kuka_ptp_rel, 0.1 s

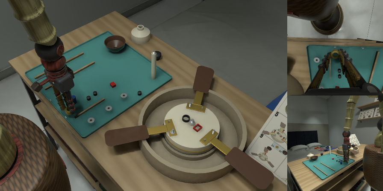R joints -31 3 50 116 0 11 22, 321 172 56, 0 0 -100, -15 99 0, 31. Torso joints 254. Base. Camera 135 -542 868, 40 54 -74, 79 -61 -1

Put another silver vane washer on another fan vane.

PTP_REL {A1 -0.34, A2 -0.68, A3 -1.17, A4 0.02, A5 0.01, A6 1.82, A7 0.33}
GRIP(0.0)
